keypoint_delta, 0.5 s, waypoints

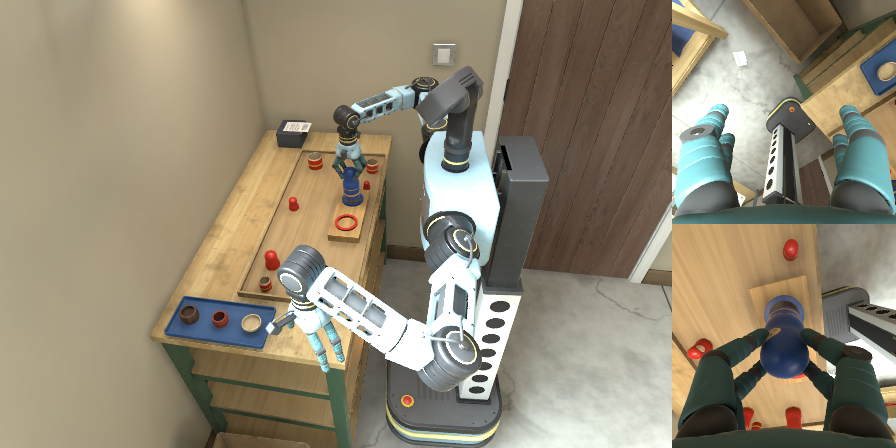R -20 971 1301, 0 100 0, 92 0 -40, 30, tips 19 -22 131, 19 24 131, -19 23 131, -19 -22 131. L -105 828 540, 0 100 0, -59 0 81, 112, tips 19 66 131, 19 -66 131, -19 -66 131, -19 66 131. Base. Camera 1139, -5 68 73, 100 7 0

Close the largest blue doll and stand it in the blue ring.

R502512506515500494485500506t499515495i500478492m500480493r500520493 L500500500499501499499500499 B500500500
